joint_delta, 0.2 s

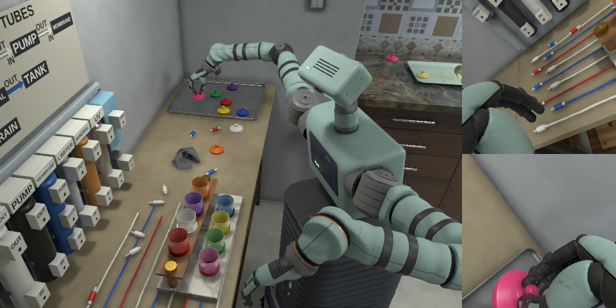R joints 98 121 -107 72 143 -53 -13, 390 -715 968, 0 0 -100, 97 -25 0, 5, tips 13 28 104, 20 46 105, 6 46 105. L joints 121 120 -92 123 116 -77 50, 439 398 1063, 0 0 -100, -100 4 0, 64, tips 13 -1 105, 20 -77 105, 5 -78 105. Torso joints 179. Base. Camera 616 799 1727, -20 -78 -59, -97 24 0

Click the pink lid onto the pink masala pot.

R475539571624403507612495t502516495i498492497m499493497 L500499500499500501500501t500500500i500500500m500500500 B500500500
